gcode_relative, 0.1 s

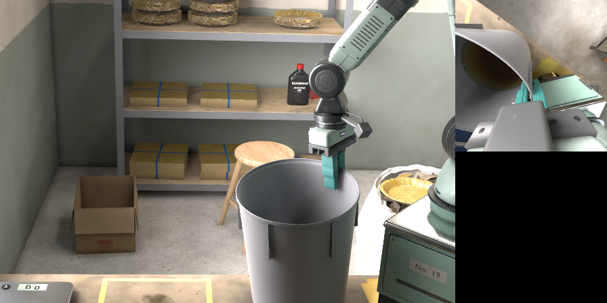R 238 94 266, -11 -8 -99, -3 -100 8, 11. Camera -478 1250 865, 61 -70 -38, -74 -67 4

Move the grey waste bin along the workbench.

G91 G1 X-0.4 Y0.9 Z0.8 A-0.1 B-0.3 C-0.2 S0.0
